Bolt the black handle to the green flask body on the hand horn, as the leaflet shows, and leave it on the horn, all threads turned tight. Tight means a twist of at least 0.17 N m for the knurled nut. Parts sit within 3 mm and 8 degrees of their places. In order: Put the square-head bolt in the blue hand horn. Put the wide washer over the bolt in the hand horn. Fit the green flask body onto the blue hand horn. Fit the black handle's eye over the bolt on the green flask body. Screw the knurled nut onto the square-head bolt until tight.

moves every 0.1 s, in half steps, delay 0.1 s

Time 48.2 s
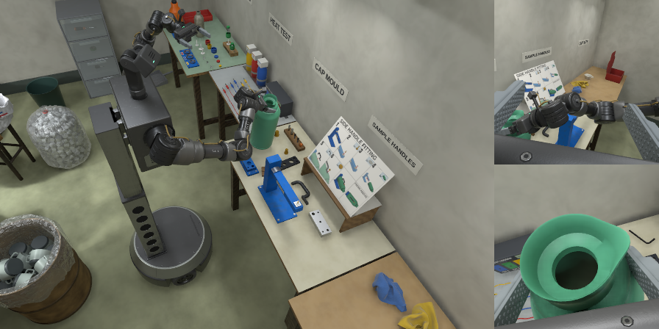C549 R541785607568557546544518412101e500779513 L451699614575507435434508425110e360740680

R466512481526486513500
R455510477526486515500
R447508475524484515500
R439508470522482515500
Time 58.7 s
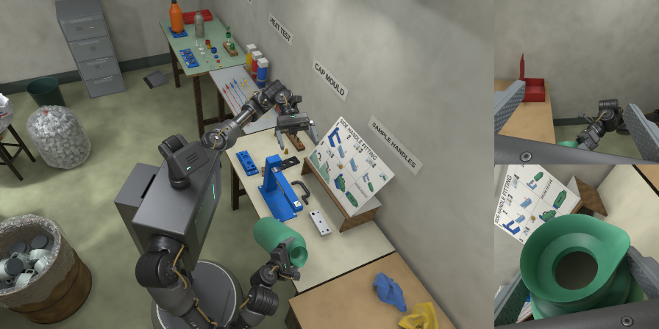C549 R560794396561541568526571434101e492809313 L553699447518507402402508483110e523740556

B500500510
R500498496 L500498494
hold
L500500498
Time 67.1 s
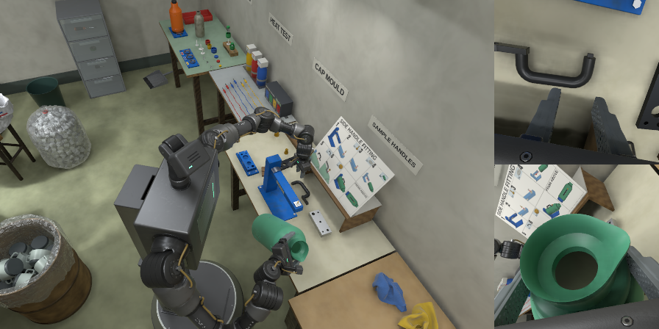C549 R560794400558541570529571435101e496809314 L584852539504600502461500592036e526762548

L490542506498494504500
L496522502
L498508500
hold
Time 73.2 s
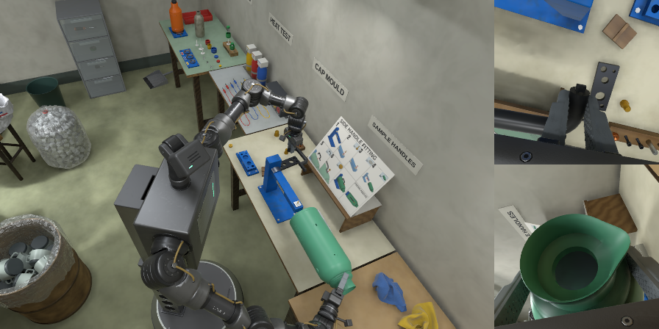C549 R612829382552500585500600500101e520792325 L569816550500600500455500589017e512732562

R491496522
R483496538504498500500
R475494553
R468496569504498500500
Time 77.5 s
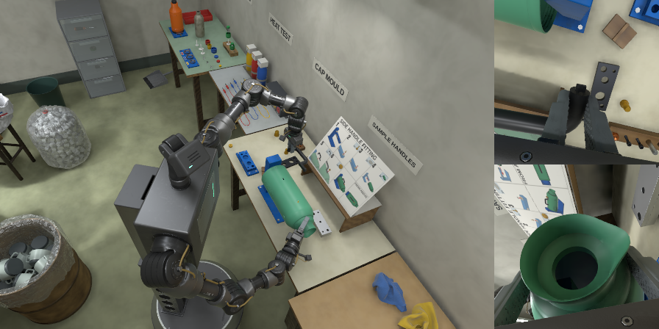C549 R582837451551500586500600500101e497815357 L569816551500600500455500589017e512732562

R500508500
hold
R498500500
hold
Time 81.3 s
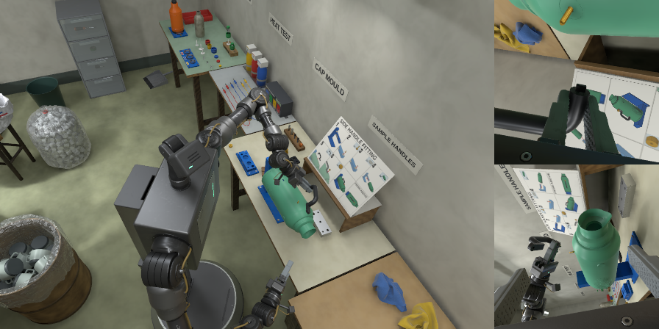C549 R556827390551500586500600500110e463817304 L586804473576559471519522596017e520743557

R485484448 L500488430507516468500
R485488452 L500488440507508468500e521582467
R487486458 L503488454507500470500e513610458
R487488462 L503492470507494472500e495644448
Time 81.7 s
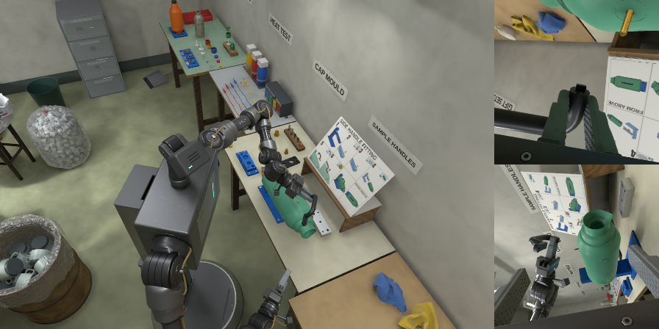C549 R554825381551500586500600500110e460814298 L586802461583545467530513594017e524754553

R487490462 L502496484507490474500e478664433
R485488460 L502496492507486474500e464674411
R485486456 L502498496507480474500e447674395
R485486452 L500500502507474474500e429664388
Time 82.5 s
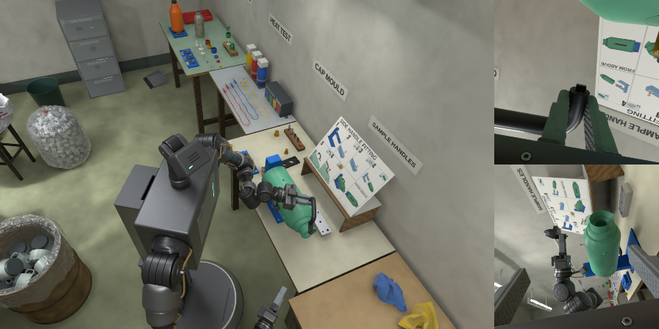C549 R547819360551500586500600500110e450804284 L584800460599512498503498600017e501816515

R487488458 L476496519497478476500e425544452
R491492472 L482498512498486482500e443528467
R496496488 L492498506e470512485
R500498496 L498498502498498496500
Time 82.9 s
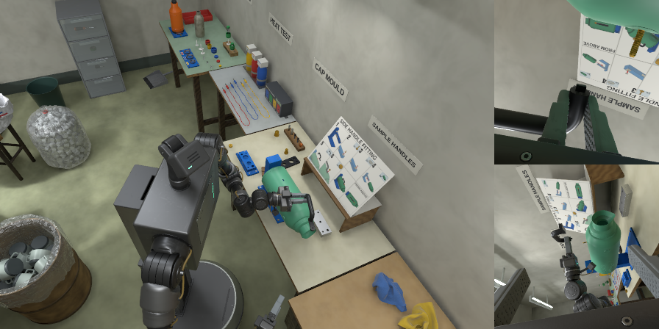C549 R544817354551500586500600500110e447800280 L580800463600500509491500600017e489822508

hold
L500500500500500500500
L500500500
hold
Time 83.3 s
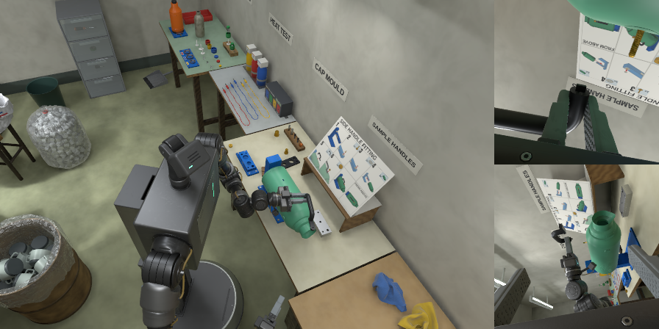C549 R545817354551500586500600500110e447800280 L580800463600500509491500600017e488822507

B500500506
B500500520
R500500502 L500500502 B500500538
R502500504 B500500554
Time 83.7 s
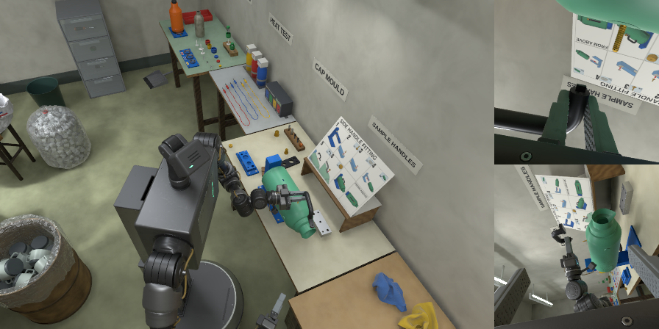C549 R547817357548500588500600501110e450800280 L578800468599500513487500599017e486822508

R502500506 B500500562
L498500504 B500500565
B500500563
B500500553
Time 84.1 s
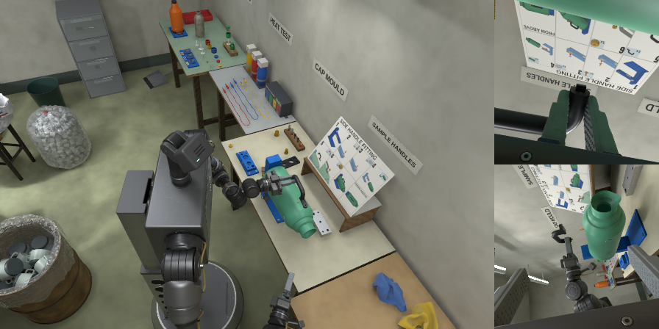C549 R556817379531500595500600500110e474800284 L566800493595500531469500595017e469822515

B500500540
B500500523
R500500496 L502500496
hold
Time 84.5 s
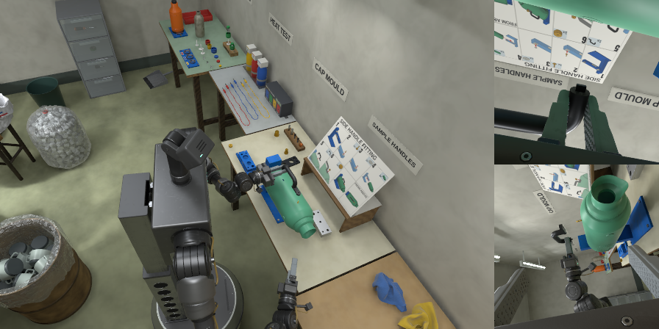C549 R559817391521500598500600500110e491800289 L557800506591500541459500591017e456822518

hold
hold
hold
L504522500e488504494
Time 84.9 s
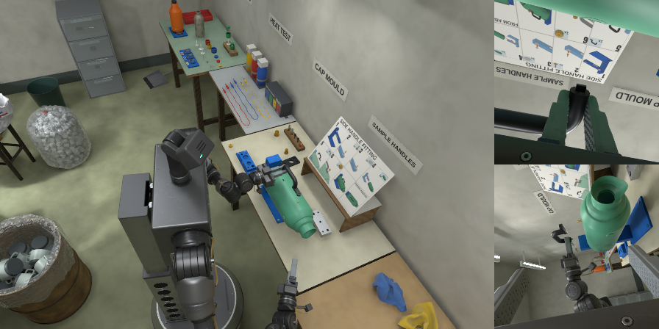C549 R559817390521500598500600500110e490800289 L557800505591500541459500591017e456822518

L508540496e476506487
L508544494e468508481
L502536496e470508481
L500520500e480506489
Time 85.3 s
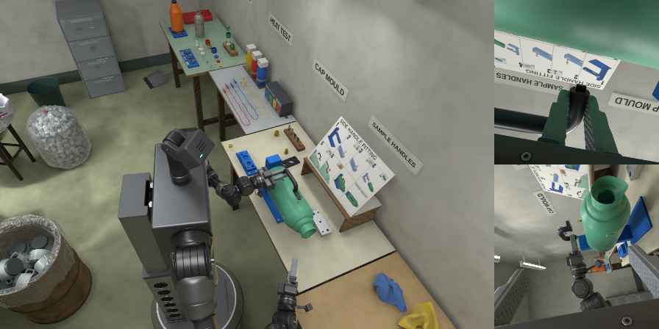C549 R559817390521500598500600500110e490800289 L559808504591500540460500591017e451824514

hold
L500500500
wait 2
L500500500
L500504500
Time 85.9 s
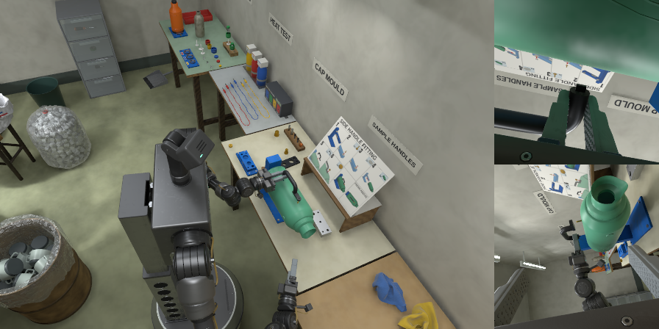C549 R559817390521500598500600500110e490800289 L559809504591500540460500591017e450824513

L500506500500500502500
L498508500502500502500
L498506500
L500506500
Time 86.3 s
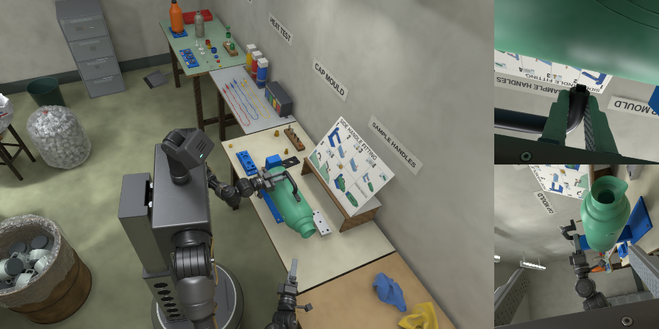C549 R559817390521500598500600500110e490800289 L558810504591500540460499591017e450824513

L500504500
L500504500
L500506500
L500506500
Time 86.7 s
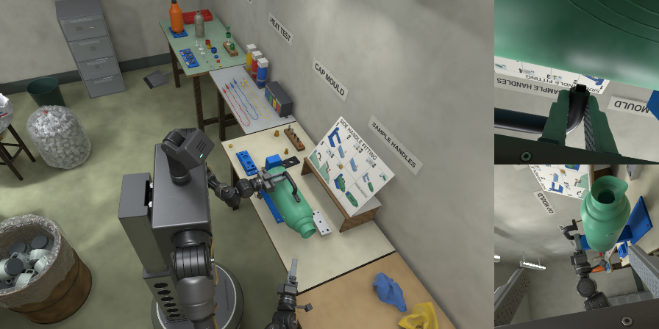C549 R559817390521500598500600500110e490800289 L559811504591500541459499591017e449824513

L500504500
L500504502
L500506502
L500510500
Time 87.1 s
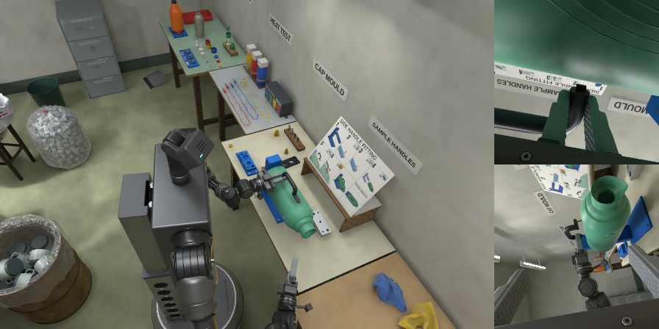C549 R559817390521500598500600500110e490800289 L559812504591500540460499591017e449824513

L500512500
L500512500
L498510500
L498508500
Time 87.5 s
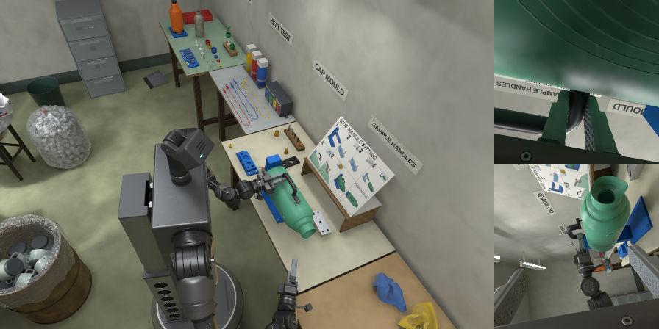C549 R559817390521500598500600500110e490800289 L559815504591500541459499591017e449824514

L500506500
L500506500
L500504500
L500504500
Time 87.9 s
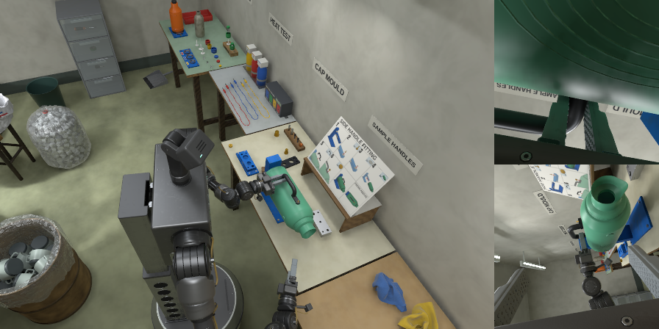C549 R559817390521500598500600500110e490800289 L558816504591500541459499591017e448824514

L500500500
hold
hold
hold
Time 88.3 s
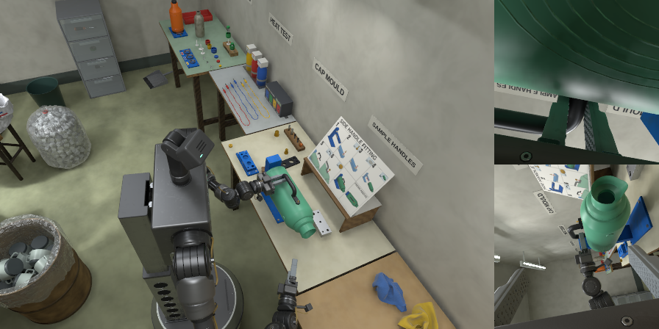C549 R559817390521500598500600500110e490800289 L559816504591500540460499591017e448824514

hold
hold
L500500500500500500519
hold
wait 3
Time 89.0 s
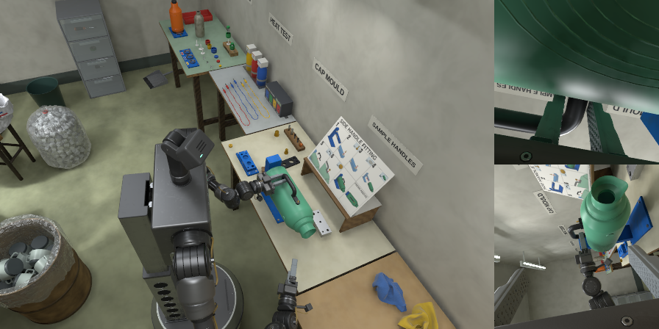C549 R559817390521500598500600500110e490800289 L558816504591500541459499591032e448824514

hold
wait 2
L476498489500500500508
L451496477500502500500
L441498465502514496500
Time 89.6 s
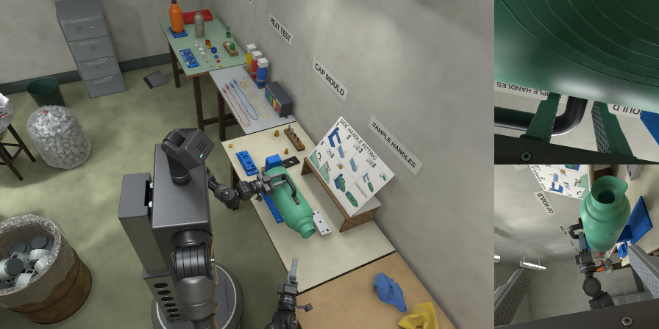C549 R559817390521500598500600500110e490800289 L557816503591500540460499591036e447824513

L447500459504528492500
L455506459504536492500
L463508463502538492500
L463514463502538492500
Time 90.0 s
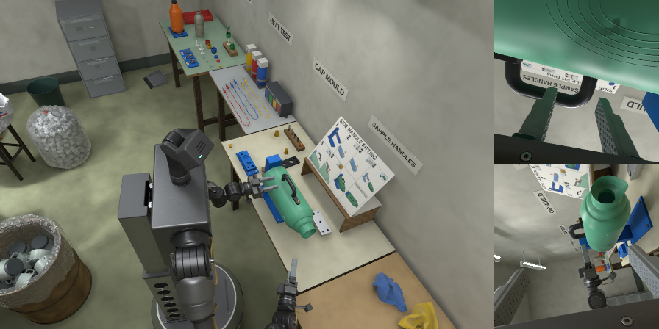C549 R559817390521500598500600500110e490800289 L546816495597496525475498597044e436820521

L459520459502540494500
L451528459500540498500e484452570
L445534463500540500500
L439542466498538502500
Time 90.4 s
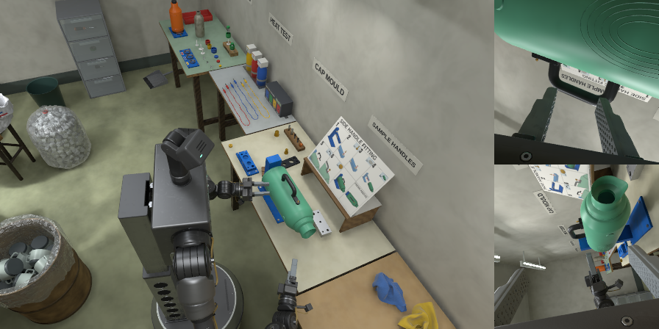C549 R559817390521500598500600500110e490800289 L537820487600492497503498600044e430811536

L435548468498538504500
L429554472498538508500
L426558482498538512500
L422564492498536518500
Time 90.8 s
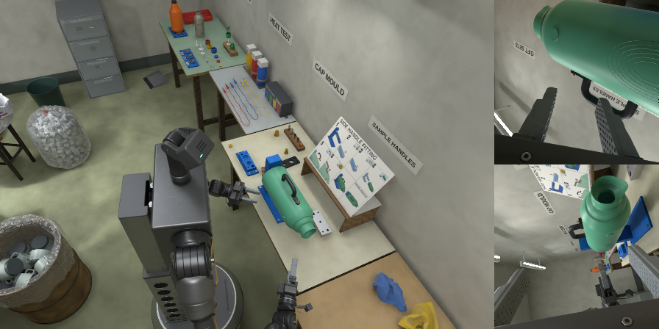C549 R559817390521500598500600500110e490800289 L523830480595495470530500595044e427802546

L418566500499534520500
L416568510497530524500
L414570520497528526500
L417568532499526530500
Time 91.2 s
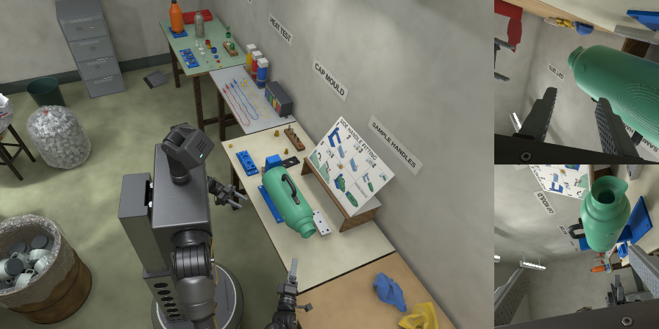C549 R559817390521500598500600500110e490800289 L506843480585507448551508585044e425792554

L419564540501524532500
L419562550503520534500
L421558560503516534500
L428554568503512536500
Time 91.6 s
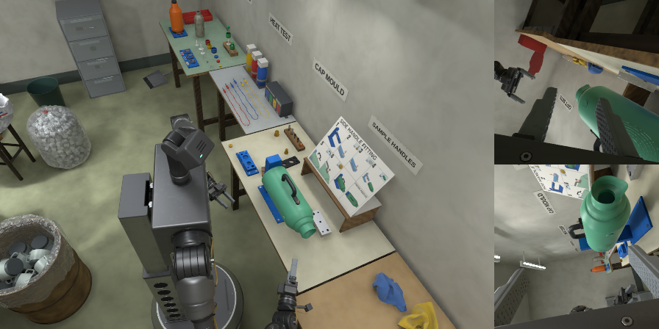C549 R559817390521500598500600500110e490800289 L489857488572525435562521576044e425782561

L432550576505510538500
L436544582507508538500
L442540587509504538500
L448536593511500538500
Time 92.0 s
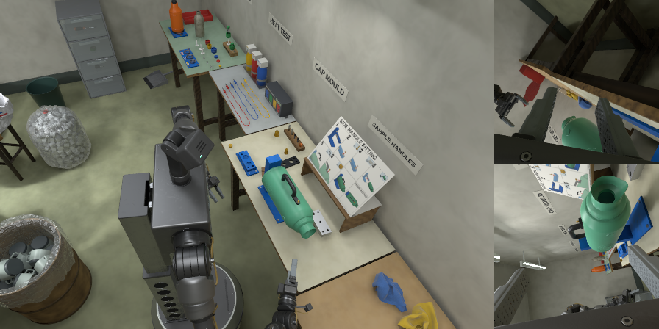C549 R559817390521500598500600500110e490800289 L474867504557544431560535572044e426773566

L452530599511498538500
L461522603513496536500
L467518607515494536500
L475512607515490534500
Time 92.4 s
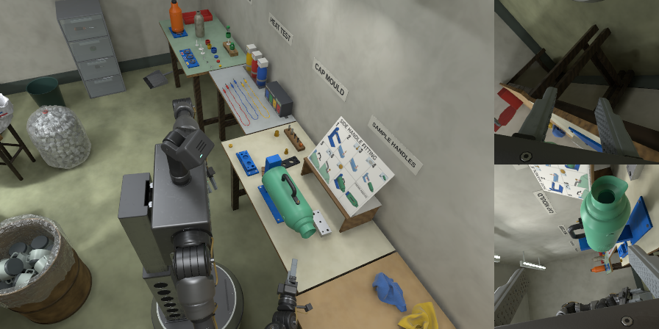C549 R559817390521500598500600500110e490800289 L464874525544563436548544576044e429764570

L483508608517488534500
L489502610519486532500
L495496610519484532500
L501492610519482530500
